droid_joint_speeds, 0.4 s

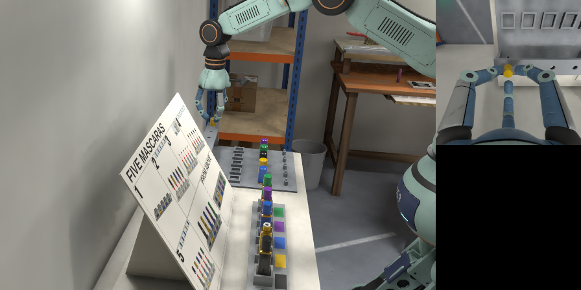R joints 21 49 62 3 62 -83, 587 -235 113, 0 0 -100, 49 87 0, 26, tips 0 -21 147, 19 11 147, -18 11 146. Torso joints 280. Base. Camera 430 977 559, 10 -91 -41, -99 -13 4

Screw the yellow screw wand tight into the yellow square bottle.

[0.00, 0.03, 0.01, 0.00, -0.05, 0.00, 0.91, 0.000, 0.013, 0.000, -0.009, -0.005, 0.000, 0.009, -0.008, 0.000, 0.000, 0.000, 0.000, 0.000]
